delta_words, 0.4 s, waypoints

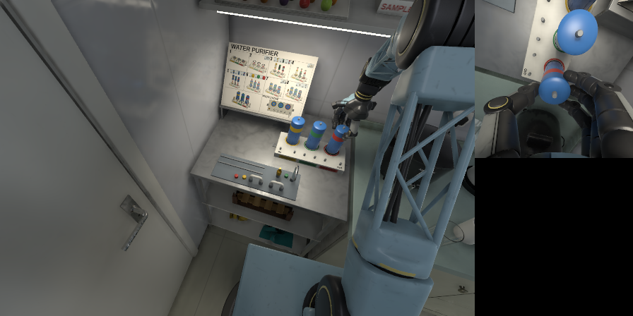R 465 694 659, 0 100 0, 4 0 100, 51, tips 0 -37 176, 30 25 177, 0 37 178, -30 20 176. Base. Camera 1674, 0 81 59, 100 0 0

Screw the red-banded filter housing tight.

R left 2 away 4 cw 45 close 15t500526492i500494498m500483496r500499499 B501500500
